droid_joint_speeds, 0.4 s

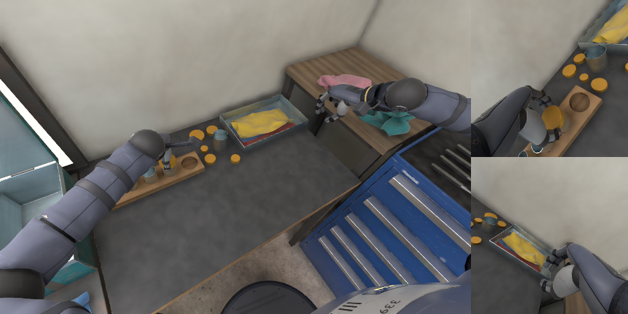R joints 75 67 -73 119 52 -59 48, 559 -252 214, 21 4 -98, 96 19 21, 23, tips 15 28 125, 24 66 126, 6 65 125, -10 40 66, -21 39 60. L joints 68 50 -78 96 49 -59 46, 616 237 86, 0 0 -100, -99 12 0, 44, tips 16 -17 124, 23 -76 126, 6 -76 126, -10 -43 56, -22 -42 51. Torso joints 686. Base. Camera 170 213 665, 55 -26 -80, -33 -94 8

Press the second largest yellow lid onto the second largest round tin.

[0.00, 0.00, 0.00, 0.00, 0.00, 0.00, 0.00, 0.76, 0.000, 0.000, 0.000, 0.000, 0.000, 0.000, 0.000, 0.000, 0.000, 0.000, 0.000, 0.000, 0.000, 0.000, 0.000, 0.01, 0.00, 0.00, 0.01, 0.01, -0.01, 0.00, 0.70, -0.003, -0.004, -0.002, 0.000, 0.000, 0.000, 0.001, 0.002, -0.002, 0.000, 0.000, 0.000, 0.000, 0.000, 0.000, 0.000, 0.000, 0.000, 0.000]
